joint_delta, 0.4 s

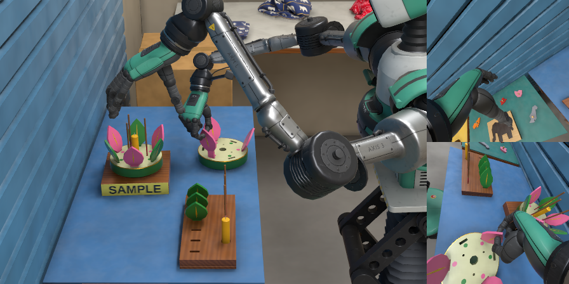R joints 69 62 -81 60 117 -69 -65, 487 -416 901, -24 -4 -97, 53 83 -16, 0, tips 17 37 106, 19 53 108, 7 45 63, -10 43 56, -22 41 51. L joints 91 41 -44 86 60 -104 30, 556 246 1306, 1 0 -100, -100 0 -1, 96, tips 15 12 123, 21 -106 124, 4 -106 125, -13 -107 122, -28 -104 102. Torso joints 335. Base. Camera 396 1381 1831, 3 -88 -47, -100 -3 -1

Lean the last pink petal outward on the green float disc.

R520539452673323596673501t502514491i503485489m500500500r500500500l500500500 B500500500
